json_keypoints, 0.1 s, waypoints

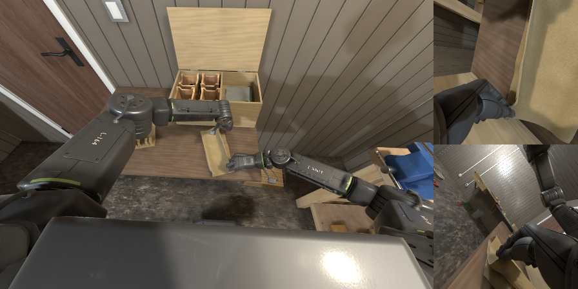R 370 -42 39, 14 52 -84, -18 85 49, 0, tips 12 38 105, 21 38 104, 5 43 107, -9 36 47, -18 35 43. L 592 12 38, 48 50 -72, -6 84 54, 0, tips 15 -34 106, 15 -43 106, 4 -35 103, -8 -36 47, -18 -35 43. Base. Head 3 57. Camera 124 2 610, 54 3 -84, 5 -100 0
{"right": {"points": [352.5, -104.1, 140.5, 371.5, -50.5, 34.4, 367.9, -33.5, 44.2], "thumb": [12.2, 38.1, 105.0], "index": [20.9, 38.1, 104.2], "middle": [5.2, 43.3, 106.6], "ring": [-8.6, 36.4, 47.2], "little": [-18.3, 35.4, 42.7]}, "left": {"points": [534.9, -48.1, 125.0, 591.8, 20.4, 43.9, 593.1, 3.6, 33.1], "thumb": [14.6, -33.8, 106.1], "index": [14.7, -43.3, 105.6], "middle": [4.2, -34.8, 103.5], "ring": [-8.3, -35.9, 46.9], "little": [-18.2, -35.0, 42.5]}, "base": [0.0, 0.0, 0.000], "head": [0.051, 1.002]}

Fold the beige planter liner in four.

{"right": {"points": [352.4, -103.5, 140.9, 371.5, -50.6, 34.4, 367.9, -33.5, 44.2], "thumb": [15.3, 58.7, 95.8], "index": [16.5, 31.4, 100.8], "middle": [4.3, 32.4, 100.2], "ring": [-8.9, 35.8, 46.8], "little": [-18.0, 35.5, 42.8]}, "left": {"points": [535.3, -48.3, 125.4, 591.8, 19.9, 43.8, 593.1, 3.1, 33.1], "thumb": [14.7, -58.1, 96.5], "index": [16.4, -29.3, 99.8], "middle": [4.1, -29.4, 100.5], "ring": [-8.5, -35.5, 47.2], "little": [-17.8, -34.6, 43.0]}, "base": [0.0, -0.7, 0.000], "head": [0.051, 0.997]}
